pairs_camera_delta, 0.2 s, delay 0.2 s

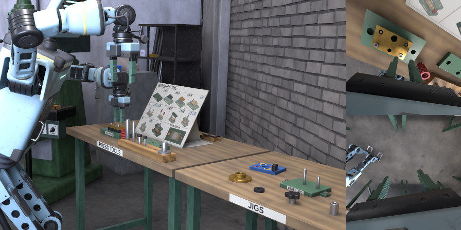R -167 -120 1555, -2 99 16, 78 12 -62, 74. L -271 25 2352, -3 99 17, 77 13 -63, 28. Base. Camera 514, 2 -99 -17

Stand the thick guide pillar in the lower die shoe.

R: position x=+0 y=+1 z=+0 | L: position x=+28 y=-28 z=-92 rotation rx=+0.0 ry=-1.8 rz=-0.4 grip=+6 | base forward=+0 left=+0 turn_left=+0.0
